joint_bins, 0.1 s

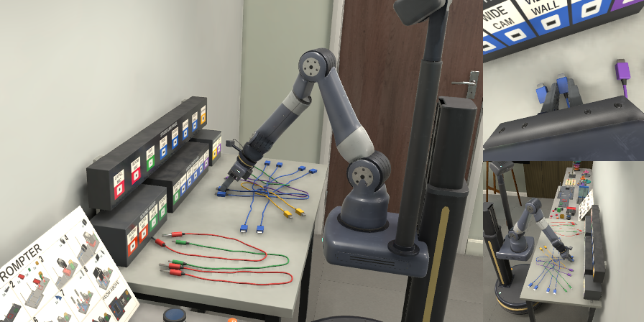R joints 17 38 104 66 12 -81, 553 -109 17, 57 2 -82, 3 -100 0, 19. Torso joints 422. Base. Camera 92 1609 758, 21 -92 -34, -97 -24 3

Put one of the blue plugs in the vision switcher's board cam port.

128 124 127 108 130 148 1 128 128 128 128
